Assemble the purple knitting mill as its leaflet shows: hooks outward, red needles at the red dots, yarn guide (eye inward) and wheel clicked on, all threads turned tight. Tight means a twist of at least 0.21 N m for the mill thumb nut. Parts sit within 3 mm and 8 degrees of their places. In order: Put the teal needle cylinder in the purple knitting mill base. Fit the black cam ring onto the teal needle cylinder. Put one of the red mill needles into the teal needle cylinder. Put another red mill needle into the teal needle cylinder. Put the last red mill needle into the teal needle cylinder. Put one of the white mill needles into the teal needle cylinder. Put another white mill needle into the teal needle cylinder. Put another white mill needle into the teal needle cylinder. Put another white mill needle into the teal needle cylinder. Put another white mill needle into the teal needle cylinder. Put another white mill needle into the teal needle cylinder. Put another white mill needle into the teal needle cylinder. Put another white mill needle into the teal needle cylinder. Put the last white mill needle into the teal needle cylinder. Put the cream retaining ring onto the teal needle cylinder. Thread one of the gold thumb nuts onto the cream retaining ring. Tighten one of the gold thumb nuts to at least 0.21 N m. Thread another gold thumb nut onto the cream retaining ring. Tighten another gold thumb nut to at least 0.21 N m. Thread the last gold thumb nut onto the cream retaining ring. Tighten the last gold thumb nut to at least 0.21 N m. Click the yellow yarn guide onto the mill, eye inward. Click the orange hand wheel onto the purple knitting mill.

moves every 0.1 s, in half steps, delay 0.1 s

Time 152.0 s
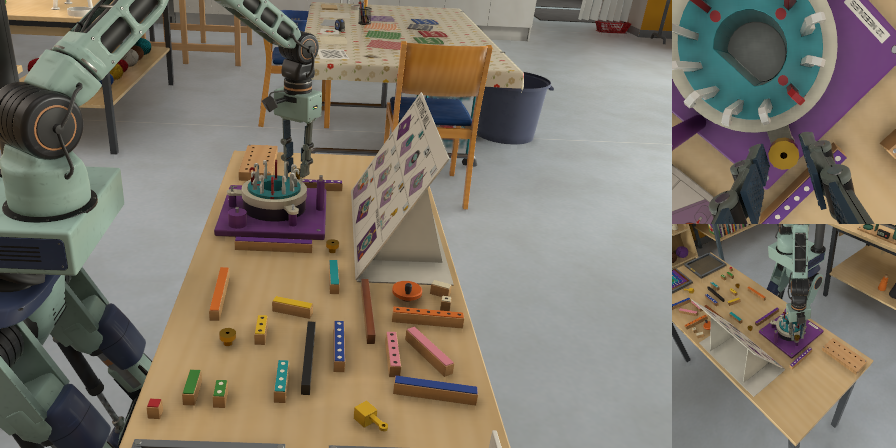C528 R484649611501600500414500550033e429536557

R500500500500418500500
R502500498500400500500
R500500500500396500500
R500500500500396500500
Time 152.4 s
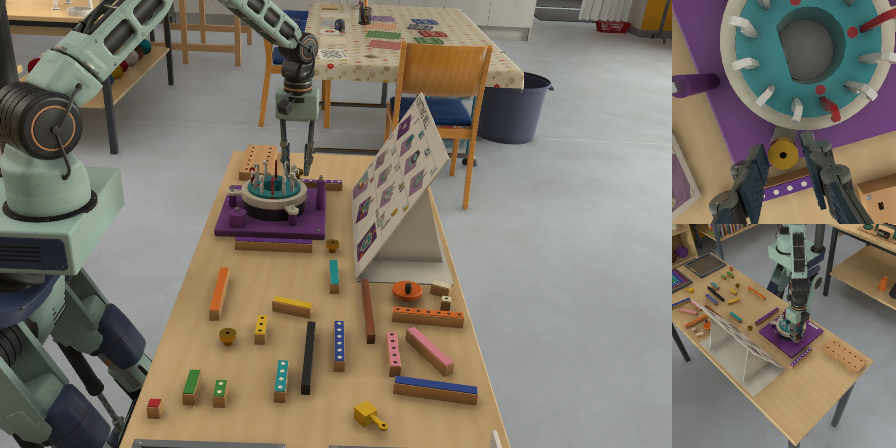C528 R484649611501600501401501484033e433536553

R500500500500394500500
R500500500500394500500
R500500500498396500500
R500500500498396502500
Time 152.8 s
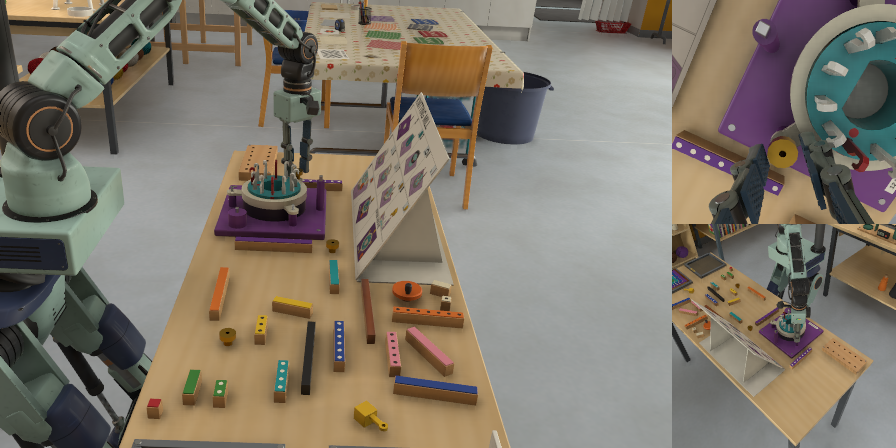C528 R484649611501600500442501418033e438536549

R500500500500398502500
R500500500500394500500
R498500500500396500500e527508475
R500500500500396500500
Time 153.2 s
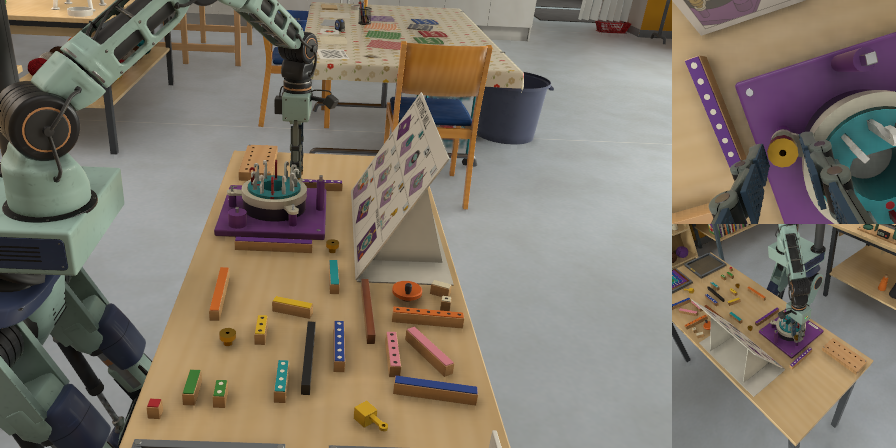C528 R484649611501600500517500401033e443537545

R502500498500396502500
R500500500500396502500
R500500502500398500500
R498500500500396500500
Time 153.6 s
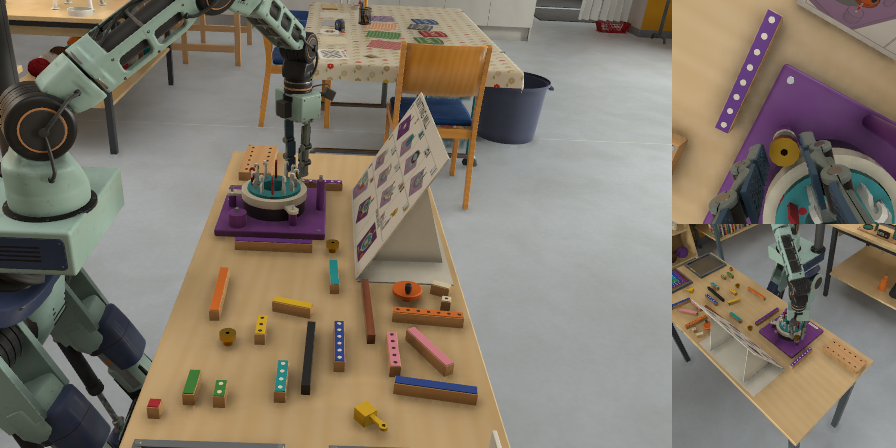C528 R484649611501600501581500441033e448540540

R498500500500394500500
R502500500500396500500
R500500500500396500500
R500500500500396500500
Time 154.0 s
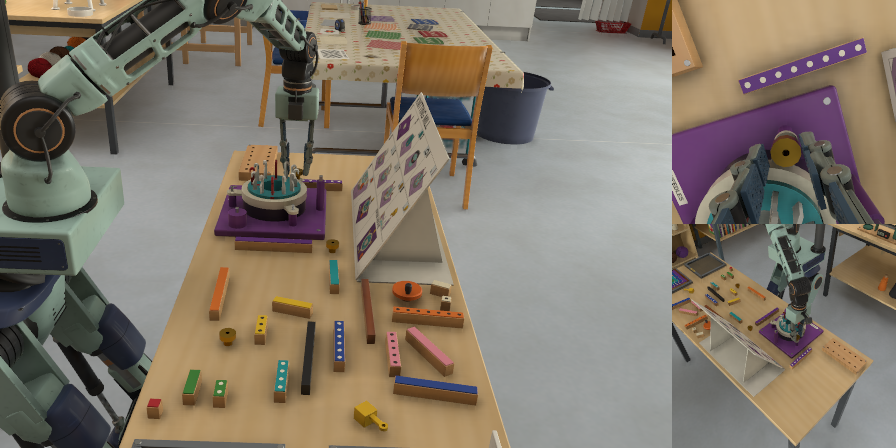C528 R484649611501600501599499517033e452543537

R500500500500398500500e524522483
R500500502500396500500
R500500500500396500500
R498500500498396500500
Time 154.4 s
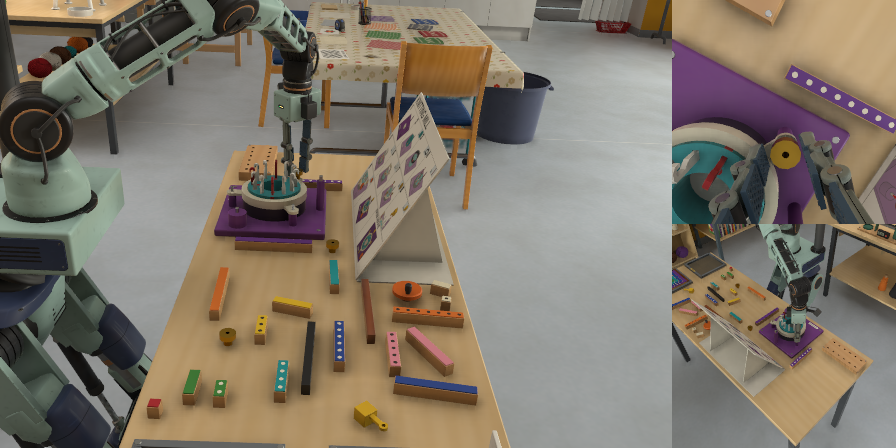C528 R484649611501600501558499581033e457547533

R500500500500396500500
R500500500500396500500
R500500500500396500500
R500500502500394500500e518524486
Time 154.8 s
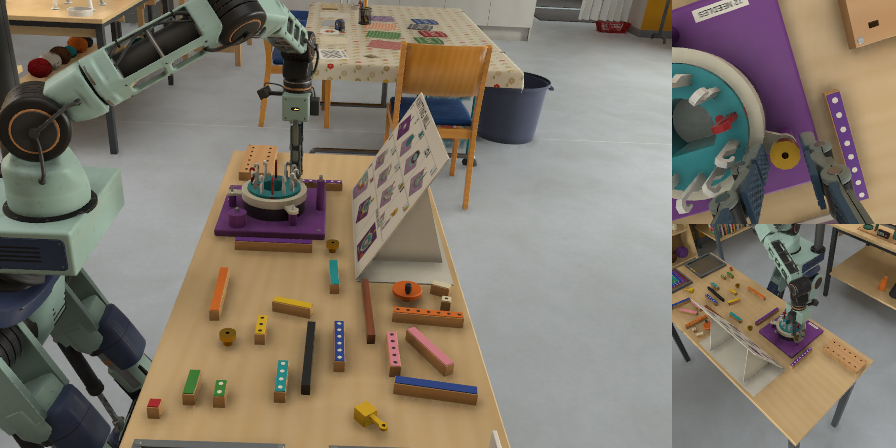C528 R484649611501600501484500599033e460550531

R500502500500396500500
R500500500500394500500
R500500500500404500500
R500500500500440500500
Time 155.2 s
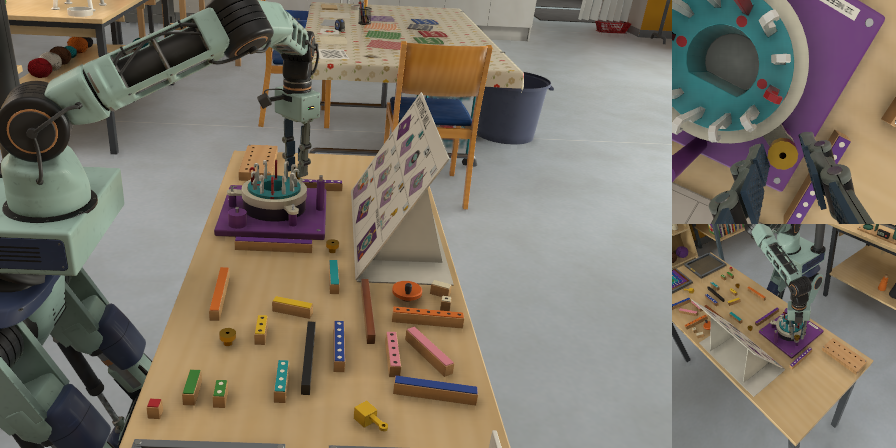C528 R484649611501600501420500560033e463555528

hold
hold
R500500502500500500500
hold
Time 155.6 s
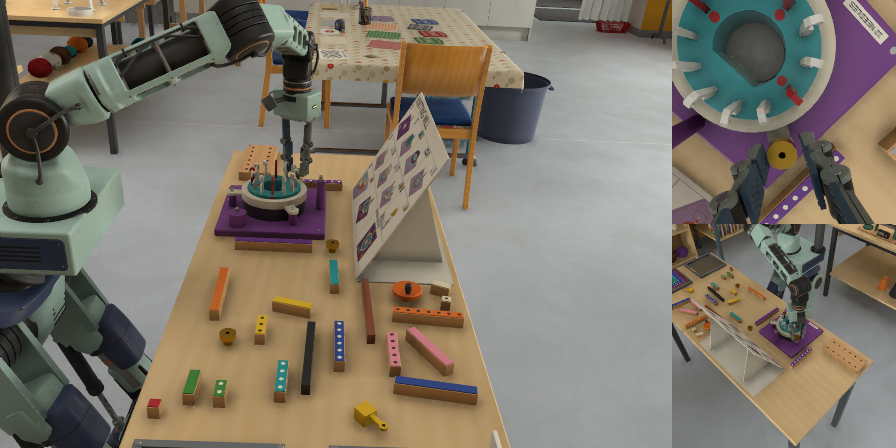C528 R484649611501600501415500552033e464555528

R500500500
R500500500500500500484
hold
R500500500
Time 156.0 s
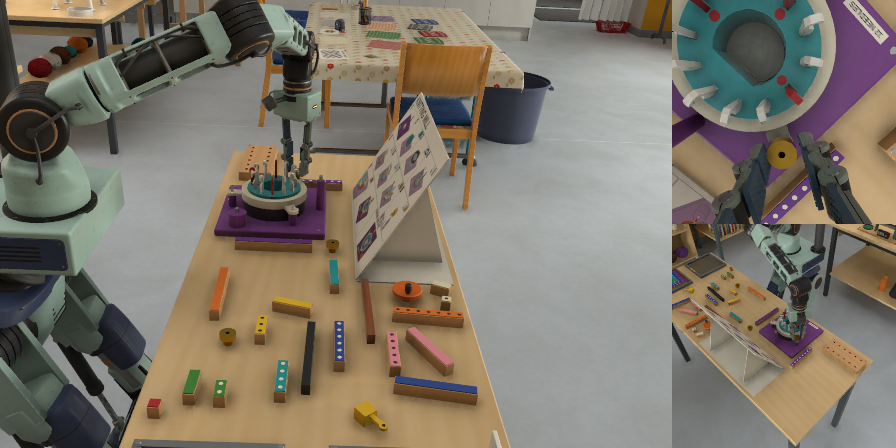C528 R484649610501600500415501552026e464555528

hold
hold
hold
R496500502500508500500
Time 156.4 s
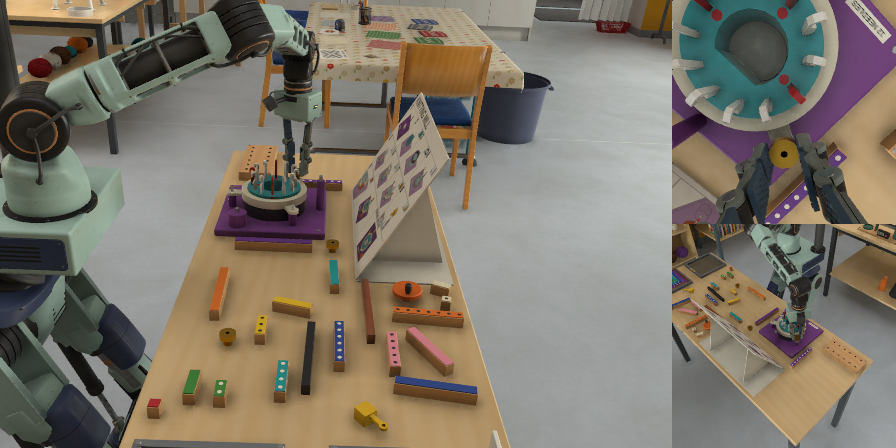C528 R484649610501600500415501552025e464555528

R496500502500544500500e498498502
R496500502500582500500
R496500502500600500500
R496500502502606500500
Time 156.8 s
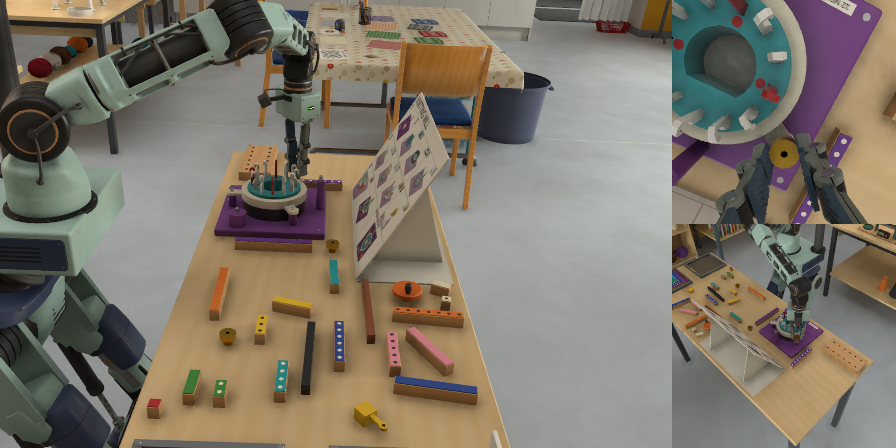C528 R484649611501600500451500587025e462553530

R496500502502606500500
R496500502500606500500
R496500500500606502500e486484512
R496500500500606500500
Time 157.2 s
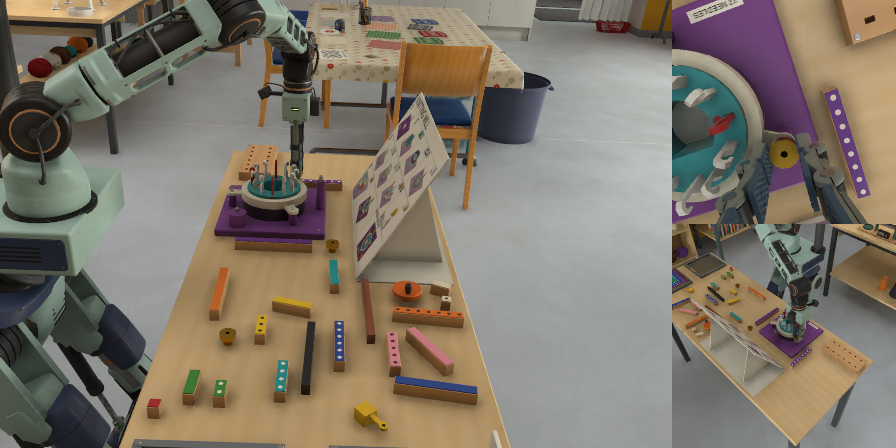C528 R484649611501600501527499596025e458549532

R496500500500604500500
R496500500500606500500
R496500500500606500500
R496500500500604500500e484486512
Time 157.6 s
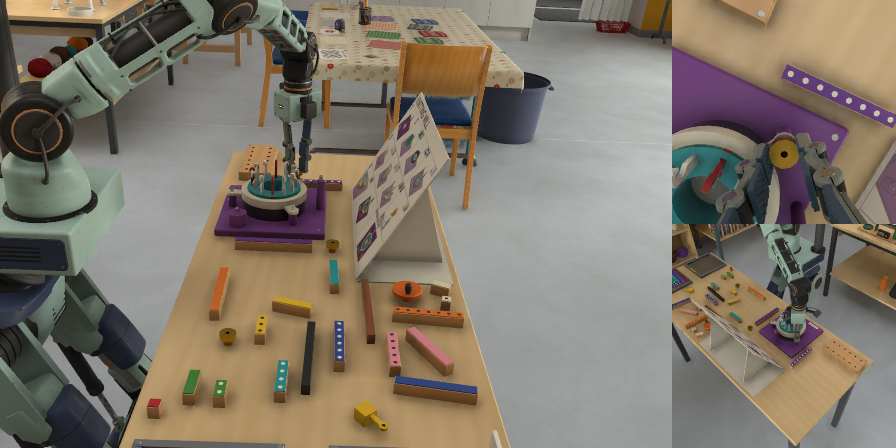C528 R484649611501600501587499549025e454544536

R496500498500604500500
R496500498500606500500
R496500498500606500500
R496500498500606500500
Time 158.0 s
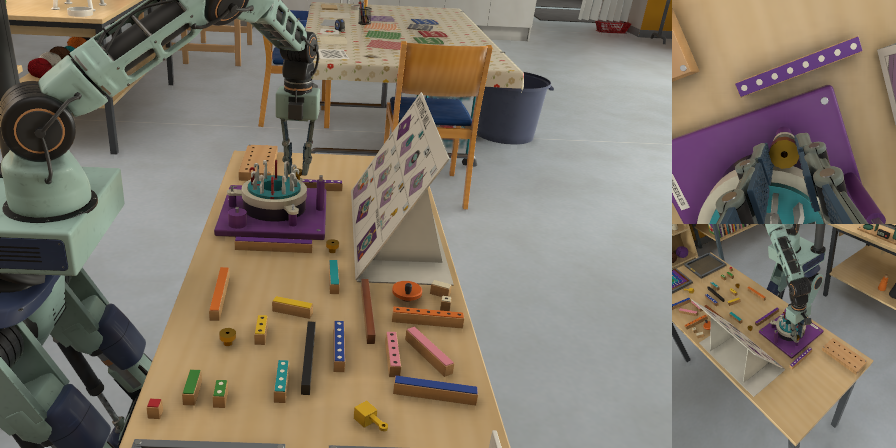C528 R484649611501600501596499473025e450541539

R496500498500606500500
R496500498500606500500
R496500498500606500500
R496500498500606500500
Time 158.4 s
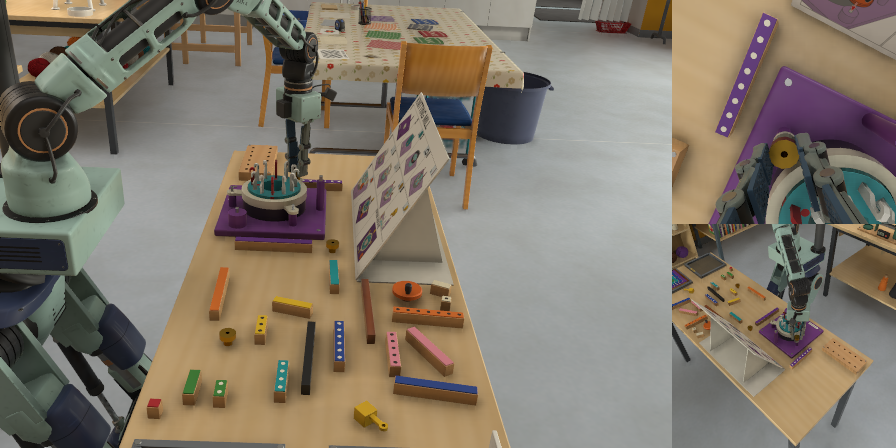C528 R484649611501600501541500409025e445538543

R496500498500604502500
R496500500500606502500e482494516
R496500500500606500500
R496500500500606500500
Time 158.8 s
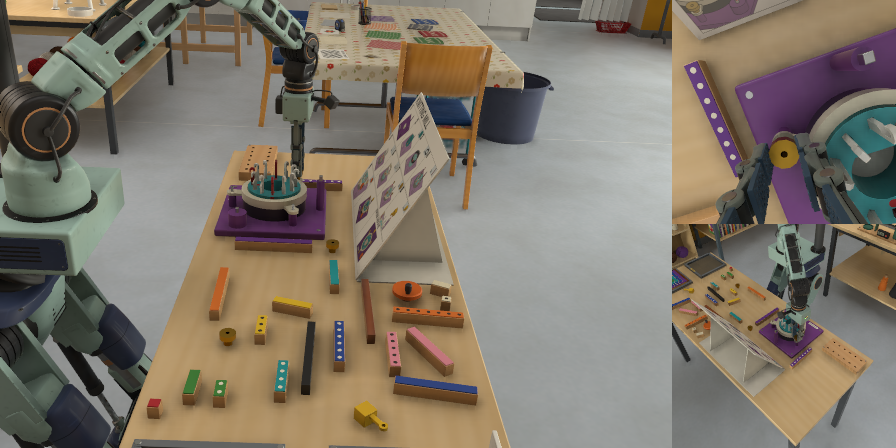C528 R484649611501600501474501403025e441537547

R496500500500606500500
R496500500500606500500
R496500500500608500500
R496500500500606500500
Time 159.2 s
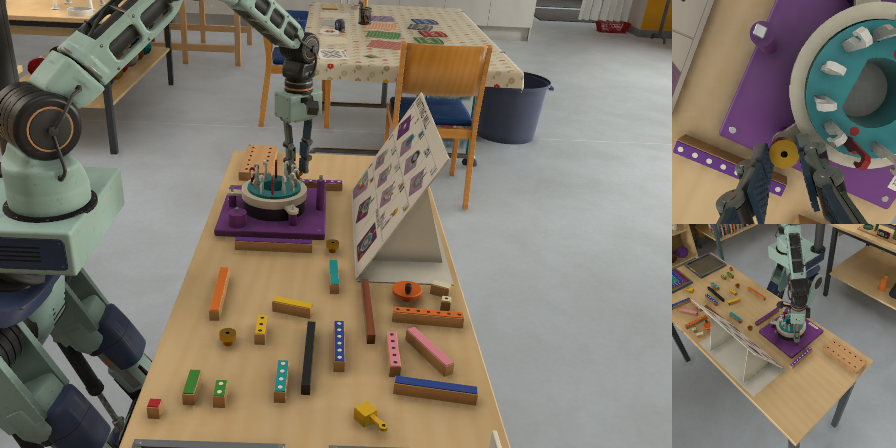C528 R484649611500600501413501451025e436536551

R496500500500606500500
R498500500500606500500e480498516
R498500500500606500500
R498500500500598500500
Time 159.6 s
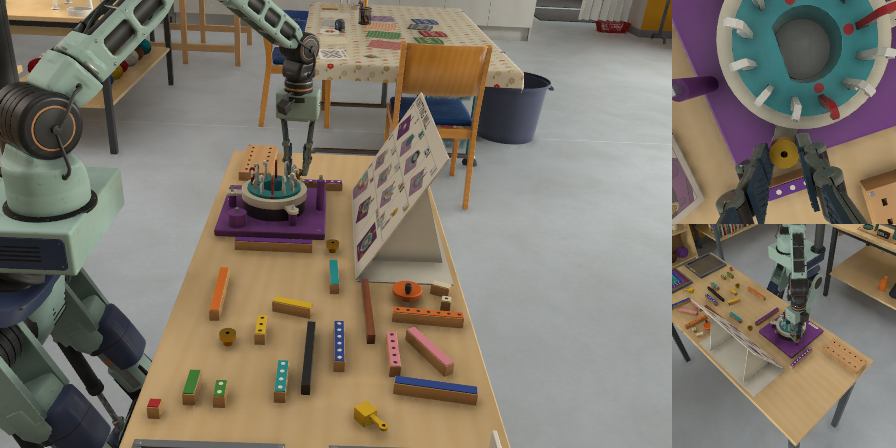C528 R484649611500600501404500526025e431536555

R498500500500562500500
R498500500500524500500
hold
hold
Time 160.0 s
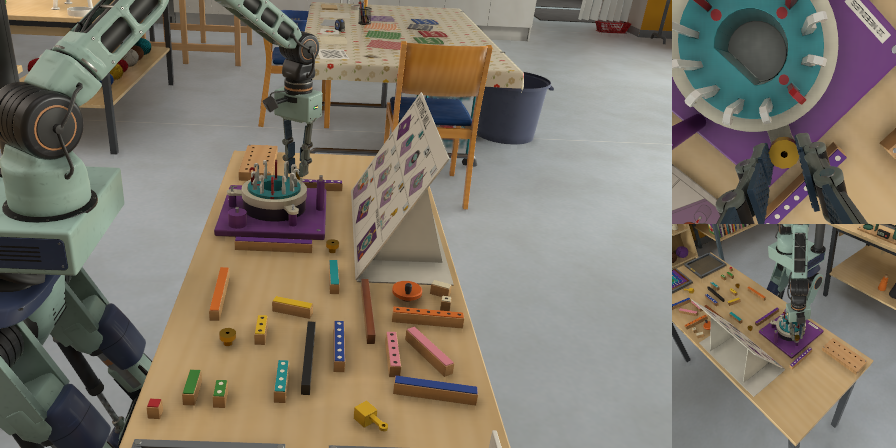C528 R484650611500600501415500552025e429536557

R498500500500500500510
R498500500500500500508
hold
R502498500
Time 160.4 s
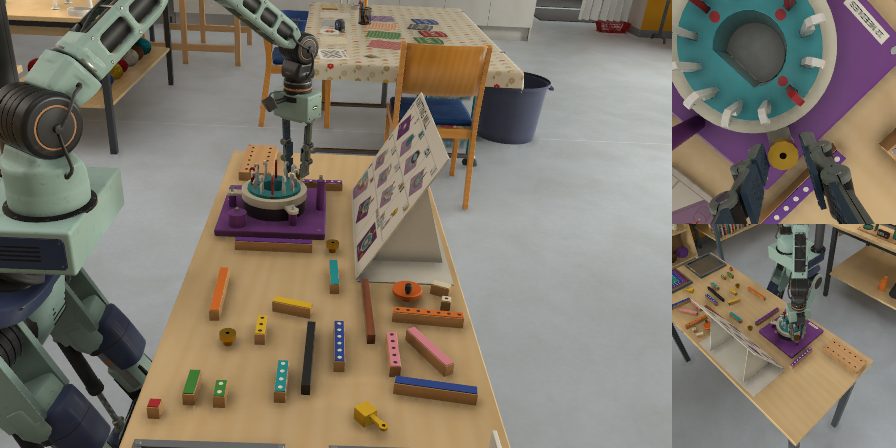C528 R484650611500600501415500552033e429536557

R502498500500494500500
R500500500498456500500
R500500500498416500500
R502500498500400500500
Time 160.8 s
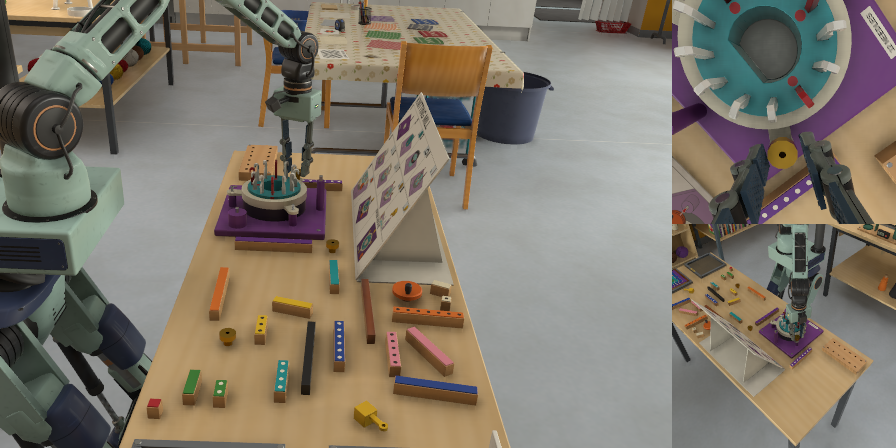C528 R484649611501600500403501522033e431536556

R502498498502396500500
R500500500500396500500
R500500500500398500500
R500500500500396500500e527504475
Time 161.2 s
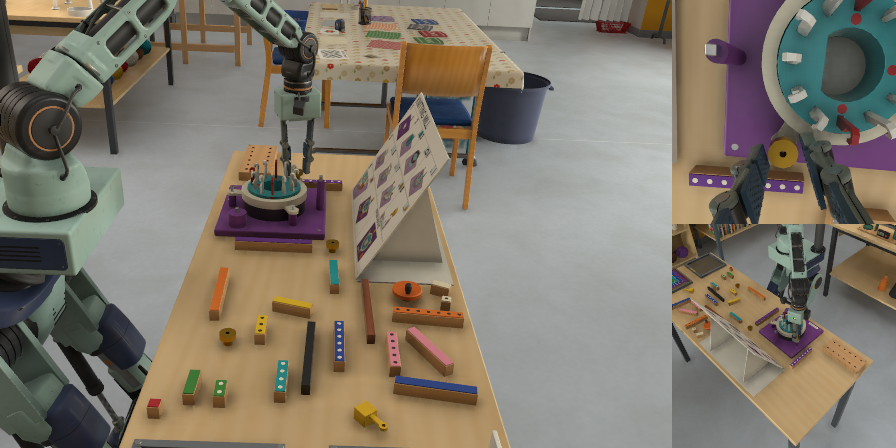C528 R484649611501600501415501447033e436536551

R500498500500404500500
R500500500500440500500
R500500500500480500500
hold
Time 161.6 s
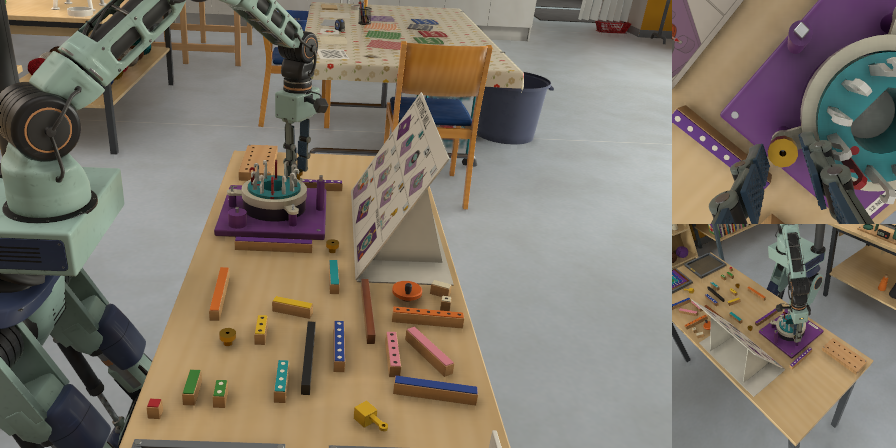C528 R484649611501600501448501415033e439536548

hold
R500500500500500500484
hold
hold
hold
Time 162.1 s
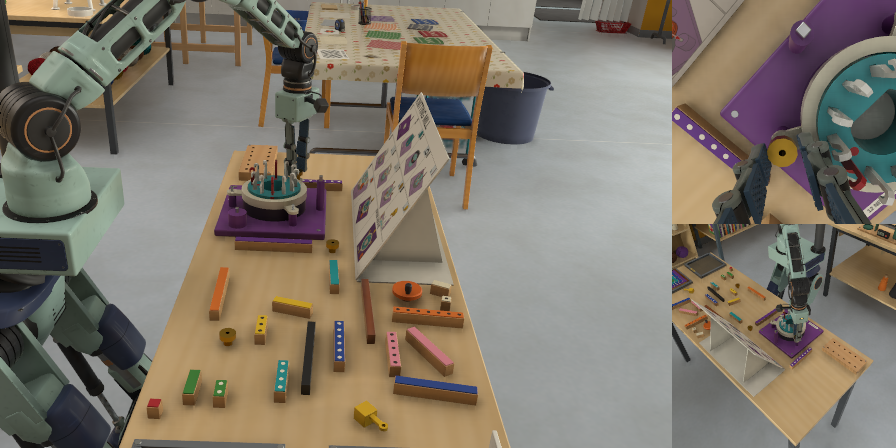C528 R484649611501600501448502414025e439536548

hold
hold
R500500498500518502500
R500500498500546502500
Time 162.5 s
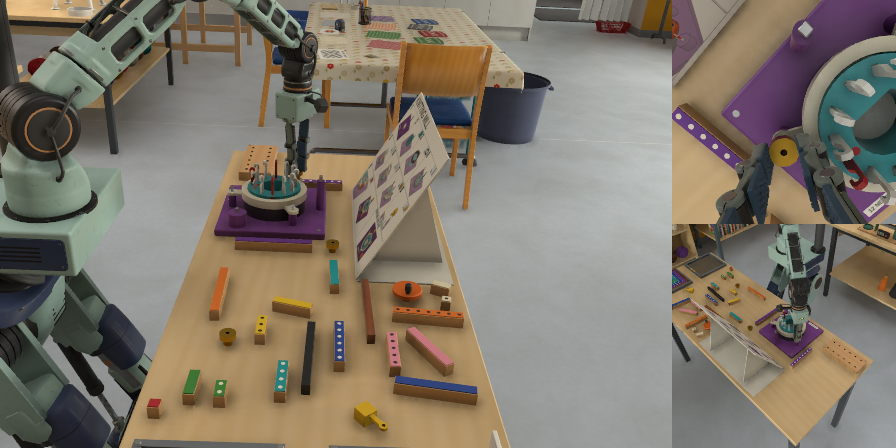C528 R484649611501600501444501417025e439536548

R498500498500568500500
R498500498498576500500
R498500498498560500500
R500500498498530500500
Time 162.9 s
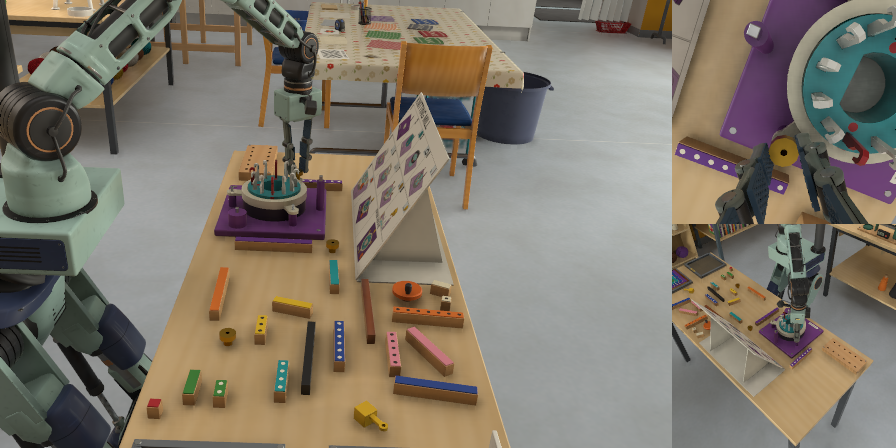C528 R484649611501600501415501447026e436536551

R498500498500512500500
hold
hold
R498500498500502500510
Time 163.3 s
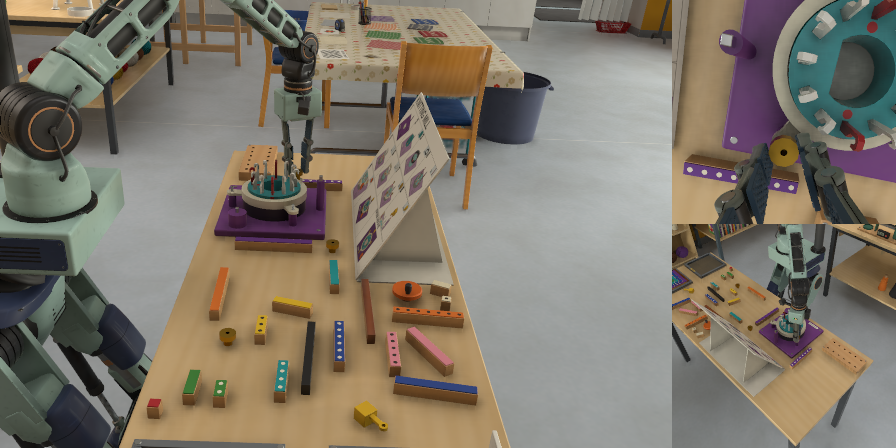C528 R484649611501600501411501454026e435536551

R498500498500502500506
hold
hold
R502488500500498500500
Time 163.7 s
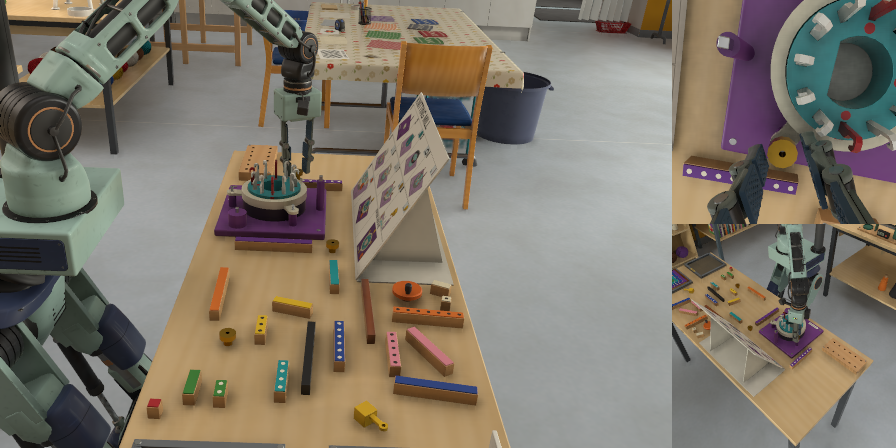C528 R484649611501600501411501455033e435536551

R502466500500496500500
R499440494500486500511
R496420481500470500500
R494428453498460500500
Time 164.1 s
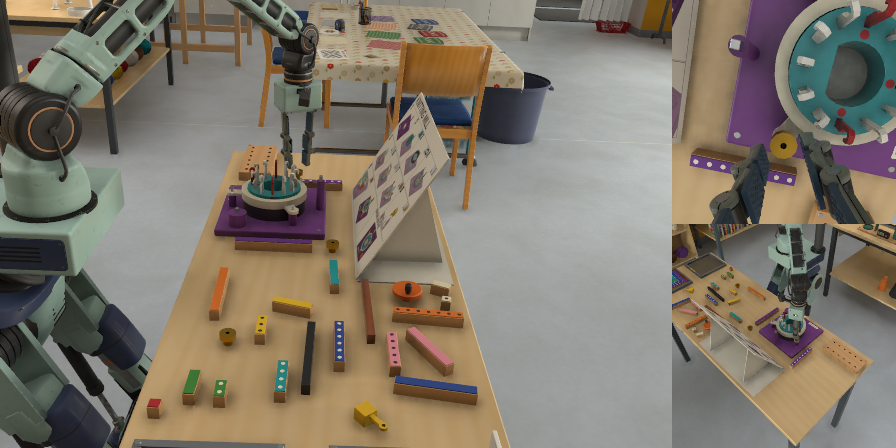C528 R484640610501600501415501448037e433530547

R490456420498456502500
R486484400500458502500
R484498395500462502500
R483504391498462502500
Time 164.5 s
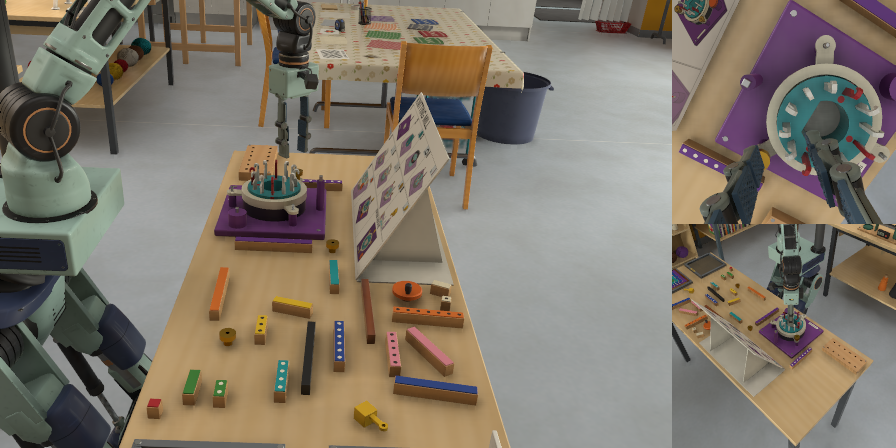C528 R482632592501600501435502424044e429518533

R483506391498462502500
R485504393500462500500
R483506393500462500500
R482506395498464502500
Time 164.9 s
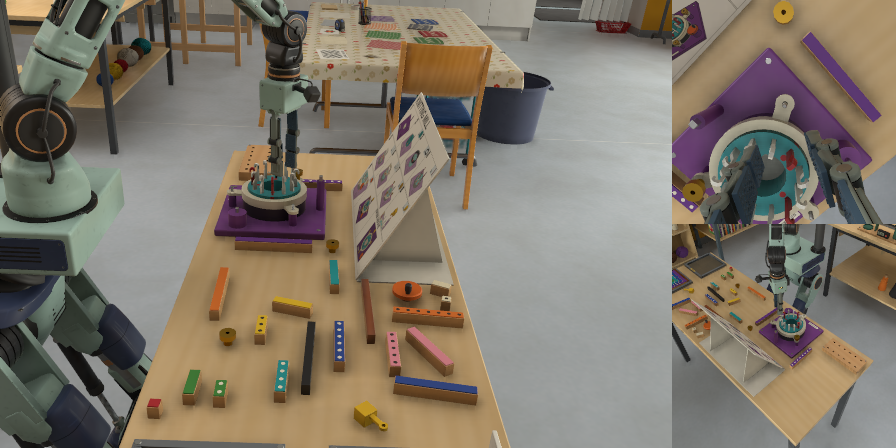C528 R478633569502600501460502408044e424511519

R484508395498464502500
R484510395498462502500
R483512391498462502500
R485512393498462500500
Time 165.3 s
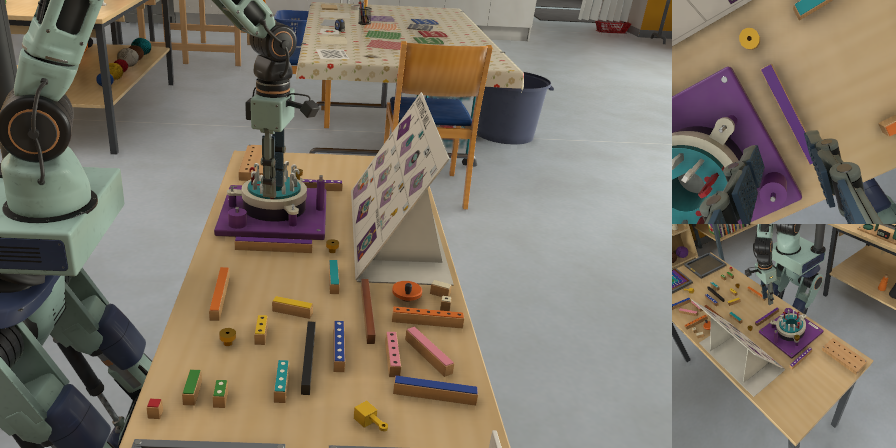C528 R475635545501600501487501401044e418506509

R486514398498464500500
R485516393498462502500
R484516395498462502500
R485518393498462500500
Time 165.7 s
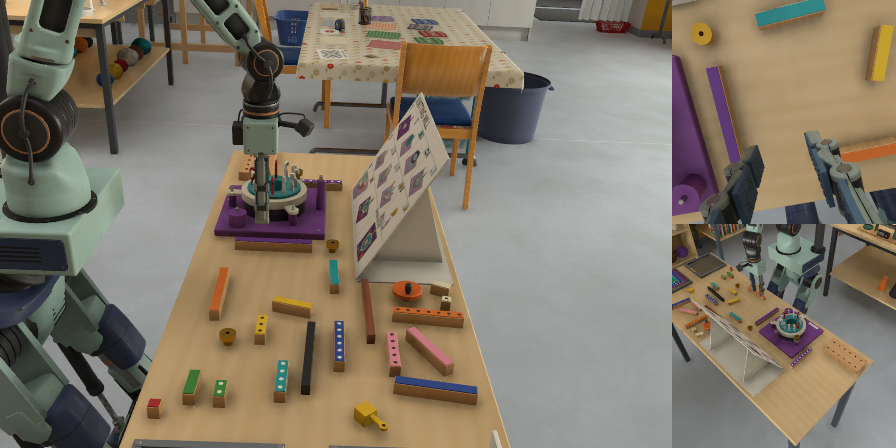C528 R471639519501600500518500402044e414504501

R482520395498464500500
R482522395498462500500
R484522395498462500500
R484522395498462500500e507504457
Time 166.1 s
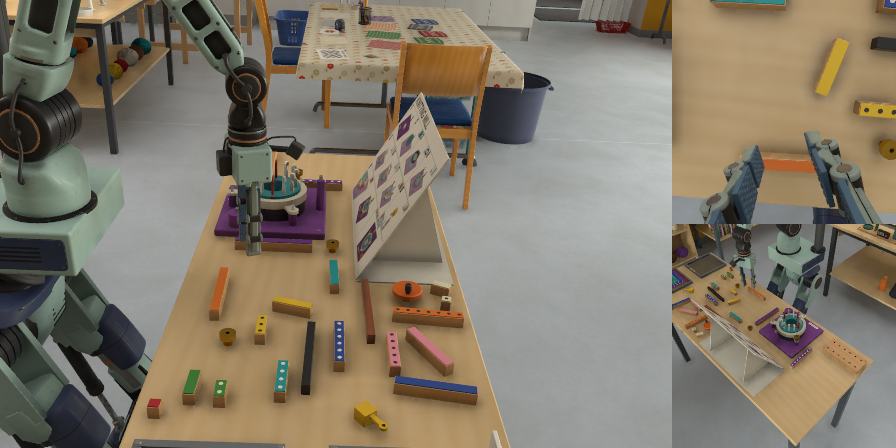C528 R468643496501600500545500411044e413504494

R484522397498462502500
R484526397498462502500
R485534404498460500500
R489540424498464500500
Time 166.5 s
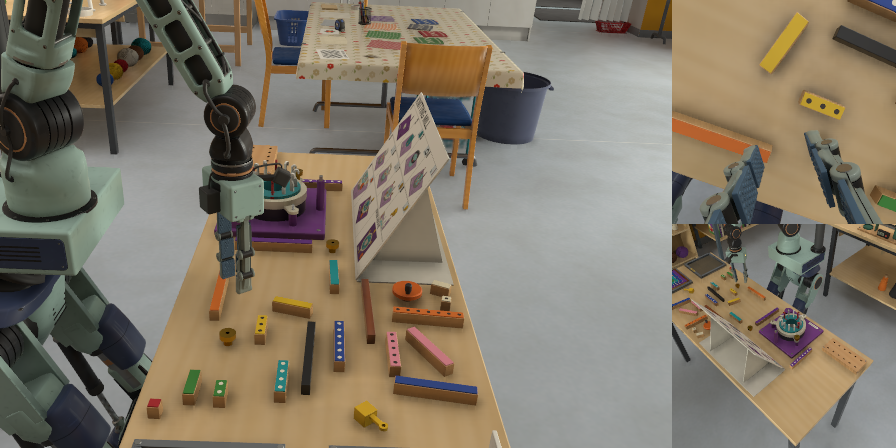C528 R465648477500600500566500425044e416507483

R494544453498472500500
R499536478498480500500
R501516494
hold
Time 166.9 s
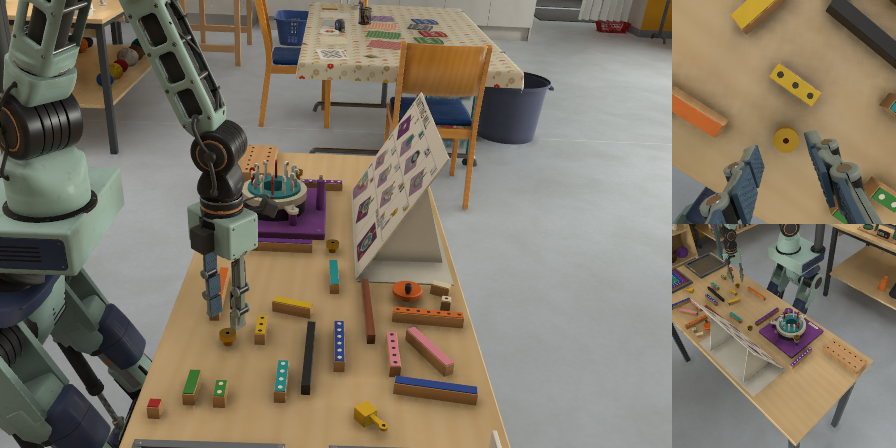C528 R464657468500600500579500438044e421510476

hold
R500500500
R500508500
R502520500
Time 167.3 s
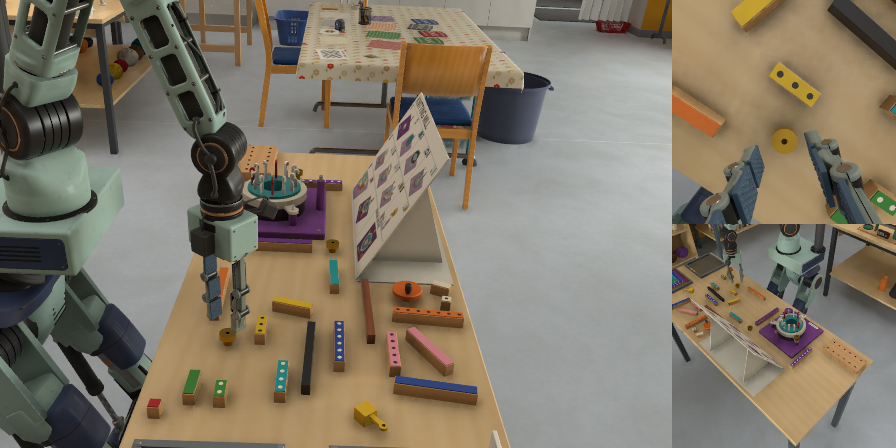C528 R464657468501600499579499438044e422510477

R502530500
R502532500
R500524500
hold
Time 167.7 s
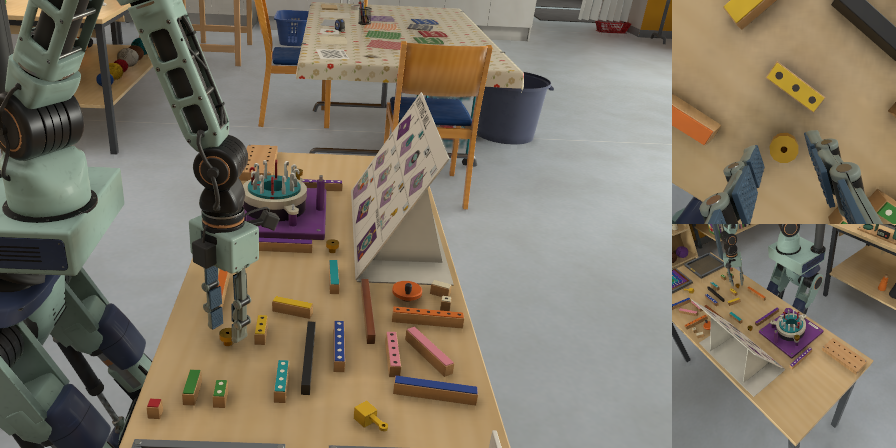C528 R464663468501600500579499438044e428514475

hold
hold
R500500500500500500474
hold
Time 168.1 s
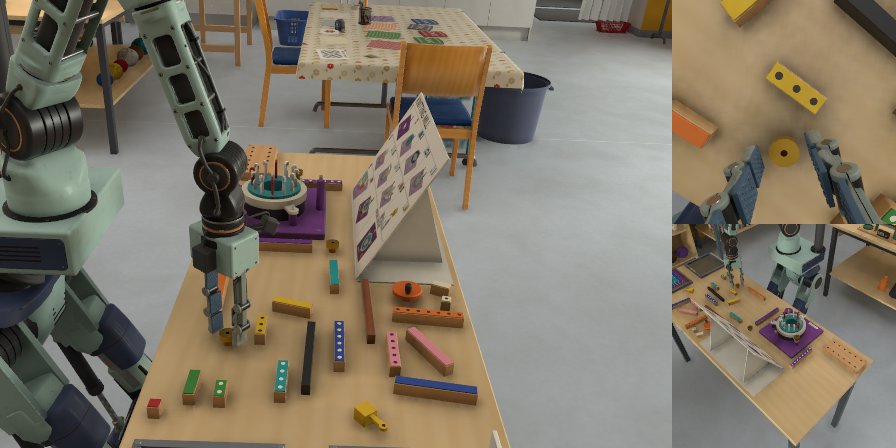C528 R464663468501600499579499438044e428514475

hold
hold
hold
hold
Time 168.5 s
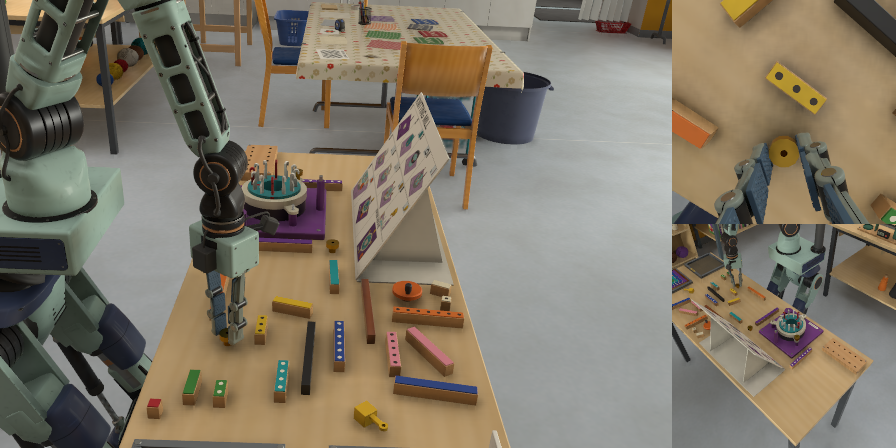C528 R464663468501600499579499438026e428514475

hold
hold
R500478500500498500500
R500456502500492500500
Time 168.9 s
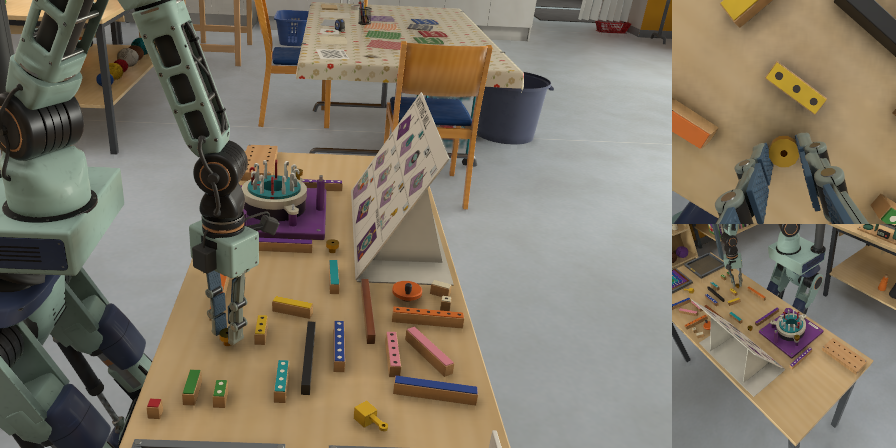C528 R464662468501600499579499439026e426513475

R498444518500466500500
R495446538500436500500
R492458566500418500500
R489472587502410502500
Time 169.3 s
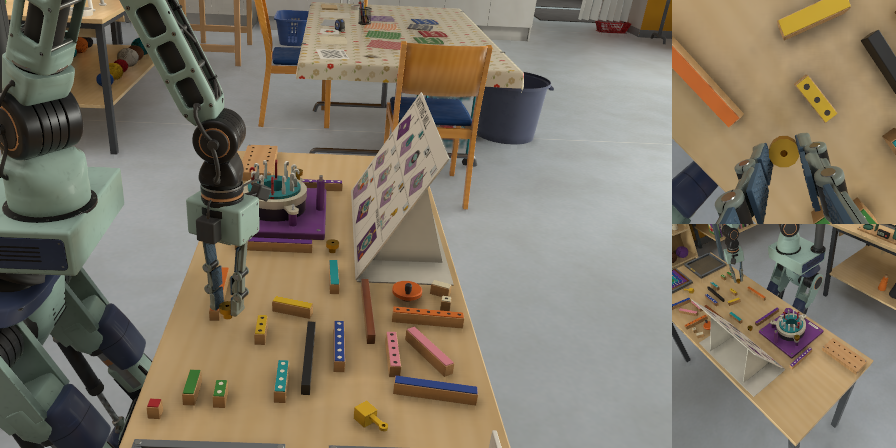C528 R463651476501600499597498476026e415507480

R486482599502410502500
R487486603502412500500
R487486605502412500500
R487488605502412502500
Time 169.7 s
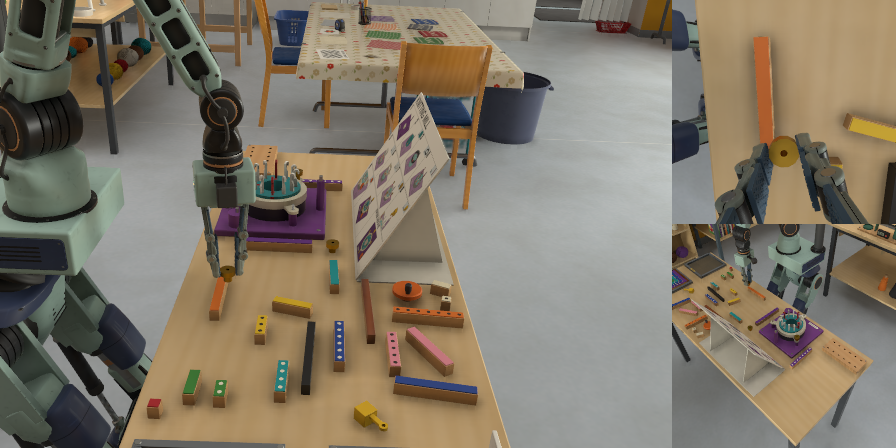C528 R460647498501600499591499541026e412504487

R487488605502412502500
R487488603502412500500
R487488603502412500500
R487488605504412500500
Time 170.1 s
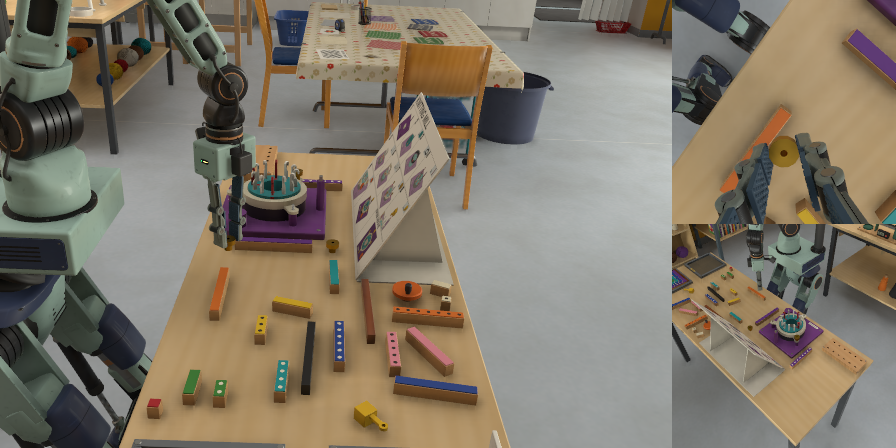C528 R457644520501600499546501589026e413504491

R489488605504412502500
R489488603502414502500
R487488603502414500500
R487486605502412500500
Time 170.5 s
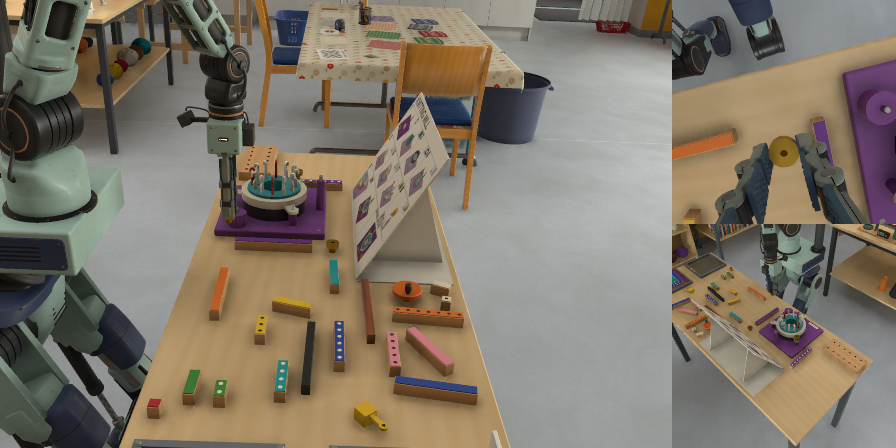C528 R454641543501600499481501598026e421507494

R487486603502412500500
R489488603502412500500
R487488603502414500500
R487488603502414500500
